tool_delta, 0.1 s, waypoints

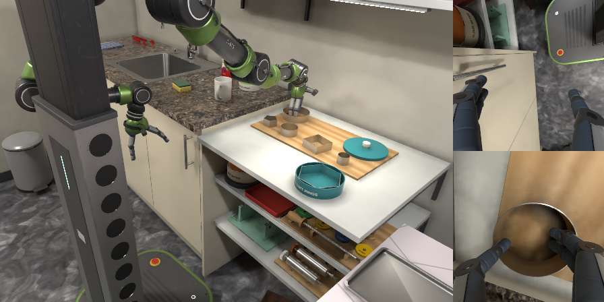R 324 631 1442, 5 99 9, -43 11 -89, 62, tips 0 -38 146, 12 42 148, -12 41 148. L -298 700 1226, 31 94 17, -82 35 -45, 126, tips 0 75 145, 12 -74 147, -12 -74 147. Base. Camera 1526, 1 50 86, 100 -2 0

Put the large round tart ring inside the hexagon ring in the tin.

R500500500499500499546t500473498i500519498m500519498 L500500500500500500500 B500500500
